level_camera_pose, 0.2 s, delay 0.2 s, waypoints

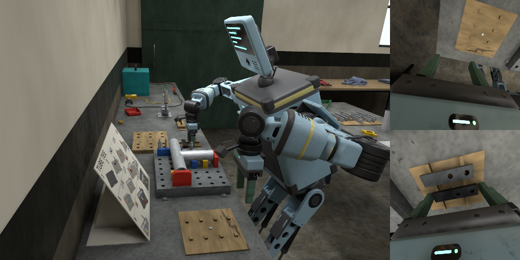R 1 625 1598, 1 100 0, -19 0 98, 110. L 155 434 743, 0 100 0, -16 0 99, 69. Base. Camera 649, 1 33 95, 100 -4 0
R500656650501600500481500598110 L539608436500600500484500599069 B500500500

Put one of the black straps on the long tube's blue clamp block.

R500656650501600500481500598088
